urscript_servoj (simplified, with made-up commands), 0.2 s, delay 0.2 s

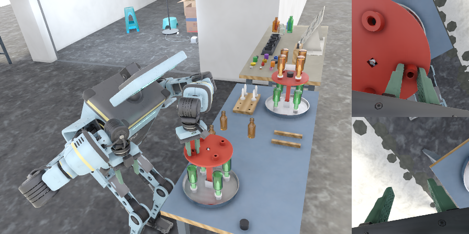R joints 146 69 -79 131 118 -108 82, 349 -297 224, 1 0 -100, 25 97 0, 60. L joints 144 -2 -86 70 -71 100 40, 497 -73 234, -2 0 -100, -56 -83 1, 24. Torso joints 308. Base. Camera 1033 -816 995, -53 65 -54, 81 57 -11
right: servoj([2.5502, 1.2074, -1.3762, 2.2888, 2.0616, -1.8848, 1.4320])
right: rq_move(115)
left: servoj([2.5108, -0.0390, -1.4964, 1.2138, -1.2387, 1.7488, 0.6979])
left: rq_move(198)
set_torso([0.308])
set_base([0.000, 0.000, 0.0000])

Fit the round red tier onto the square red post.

left: servoj([2.5087, -0.0369, -1.5009, 1.2266, -1.2501, 1.7384, 0.7042])
left: rq_move(255)
set_base([0.000, 0.000, 0.0002])
